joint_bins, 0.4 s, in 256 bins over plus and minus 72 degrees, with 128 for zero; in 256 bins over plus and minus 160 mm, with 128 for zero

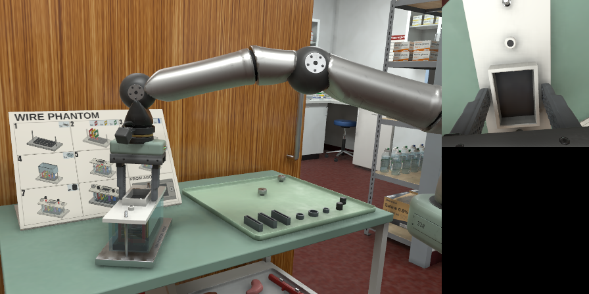R joints 20 67 20 39 -19 75 -83, 740 -173 974, 1 0 -100, 97 -24 0, 60. Torso joints 589. Base. Camera 739 643 1242, -21 -96 -19, -98 21 4

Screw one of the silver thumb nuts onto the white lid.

128 126 128 128 128 130 128 150 128 128 128 128
